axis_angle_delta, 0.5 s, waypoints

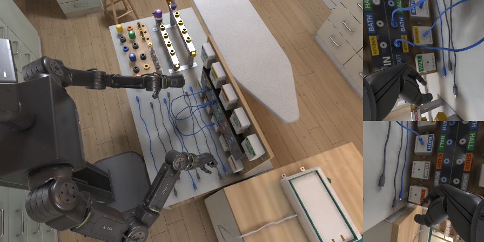R 567 -222 126, 38 -64 -67, 86 51 0, 12, tips 13 22 105, 13 57 105, 6 36 62, -8 34 55, -18 33 50. L 573 265 114, 36 65 -67, -87 49 1, 12, tips 13 -22 104, 12 -56 105, 6 -37 62, -8 -34 55, -18 -33 50. Base. Camera 381 -348 1046, 13 38 -92, 95 -31 0

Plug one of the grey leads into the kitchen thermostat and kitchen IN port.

right position: 4.1 -2.2 -6.1; rotation: 0.00 0.00 -1.00 15.0; gripper: 1.3; thumb: 0.0 0.0 0.0; index: 0.0 0.0 0.0; middle: 0.0 0.0 0.0; little: 0.0 0.0 0.0
left position: 3.2 -3.8 -5.2; rotation: 0.02 0.01 1.00 14.6; gripper: 1.3; thumb: 0.0 0.1 0.0; index: 0.0 -0.1 0.0; middle: 0.0 0.0 0.0; ring: 0.0 0.0 0.0; little: 0.1 0.0 -0.1
base: 0.0 0.0 0.0
